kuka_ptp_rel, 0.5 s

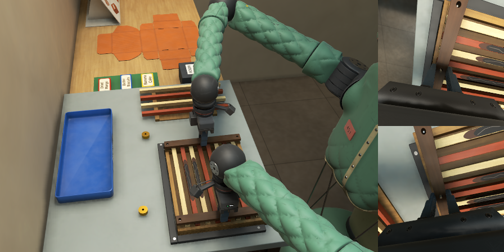R joints 112 44 -102 120 -75 85 -105, 643 -119 53, 0 0 -100, 2 100 0, 25. L joints 117 49 -107 120 -74 84 66, 650 184 54, 0 0 -100, -2 -100 0, 25. Torso joints 447. Camera 865 814 966, -14 -73 -67, -98 18 0

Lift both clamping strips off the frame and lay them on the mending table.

R: PTP_REL {A1 2.69, A2 5.39, A3 0.79, A4 -0.10, A5 2.31, A6 3.56, A7 -4.96}
R: GRIP(15.1)
L: PTP_REL {A1 0.05, A2 -3.98, A3 0.98, A4 -11.14, A5 2.07, A6 2.58, A7 -6.92}
L: GRIP(15.0)
